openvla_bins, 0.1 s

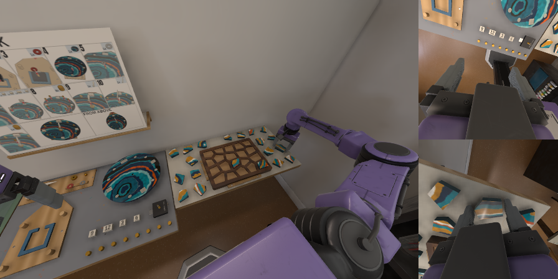R 414 41 807, 0 69 72, 75 48 -46, 63. L -388 153 295, 0 69 73, 90 -31 30, 94. Base. Camera 631, 0 -69 -72

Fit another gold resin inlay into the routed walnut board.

128 128 128 128 128 128 120 128 128 128 128 128 128 255 128 128 128
